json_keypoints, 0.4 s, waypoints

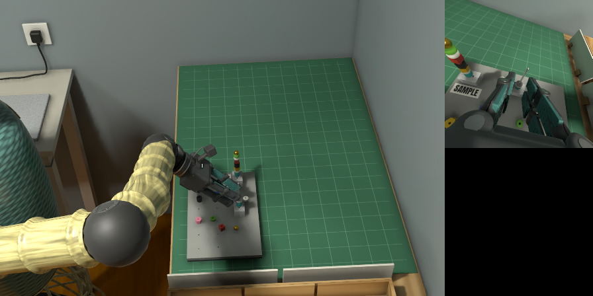R 577 285 85, 68 25 -69, 34 -94 0, 24. Camera 993 -807 1315, -27 69 -67, 94 33 -4
{"arm": {"points": [495.1, 255.3, 168.2, 569.1, 305.5, 85.2, 584.2, 263.9, 85.3]}}

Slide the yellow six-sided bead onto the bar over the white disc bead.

{"arm": {"points": [434.8, 271.6, 157.0, 498.8, 334.3, 74.1, 521.0, 296.1, 74.2]}}
